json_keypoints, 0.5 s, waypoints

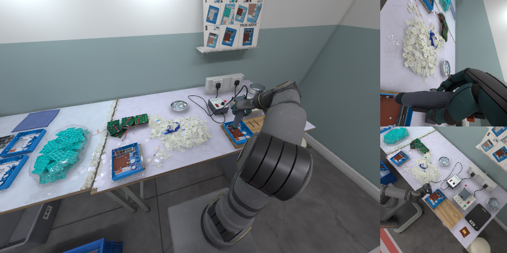R 400 -232 188, 36 -28 -89, 64 77 2, 32, tips 13 14 105, 20 58 105, 6 59 106. Base. Head -17 45. Camera 17 134 573, 68 -21 -71, -29 -96 0
{"arm": {"points": [356.8, -198.5, 295.0, 383.4, -251.9, 187.7, 416.6, -212.5, 188.7], "thumb": [12.8, 14.3, 104.8], "index": [20.1, 58.3, 105.4], "middle": [5.8, 58.5, 105.7]}, "base": [0.0, 0.0, 0.000], "head": [-0.298, 0.787]}

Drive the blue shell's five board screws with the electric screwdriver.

{"arm": {"points": [357.2, -198.4, 296.6, 388.2, -245.5, 189.1, 411.2, -218.1, 189.7], "thumb": [13.6, 30.9, 101.8], "index": [19.4, 48.9, 102.6], "middle": [5.5, 50.9, 102.8]}, "base": [0.3, 0.2, 0.000]}
